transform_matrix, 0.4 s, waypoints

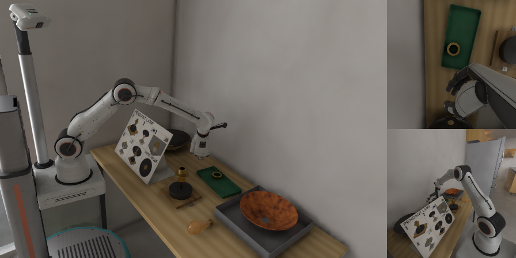R 757 -57 130, 38 80 -46, -20 -42 -89, 26, tips 21 43 177, 34 90 178, 9 90 178, -14 57 94, -31 55 84. Camera -58 -1252 905, 48 77 -42, 86 -50 8
matrix: 0.904 -0.200 0.379 0.757 -0.428 -0.418 0.801 -0.057 -0.002 -0.886 -0.464 0.130; gripper: 0.026; thumb: 0.021 0.043 0.177; index: 0.034 0.090 0.178; middle: 0.009 0.090 0.178; ring: -0.014 0.057 0.094; little: -0.031 0.055 0.084

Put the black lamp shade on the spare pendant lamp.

matrix: 1.000 0.005 -0.027 0.700 0.026 -0.404 0.914 0.075 -0.006 -0.915 -0.404 0.088; thumb: 0.021 0.044 0.177; index: 0.034 0.091 0.178; middle: 0.009 0.091 0.177; ring: -0.014 0.057 0.093; little: -0.030 0.055 0.084
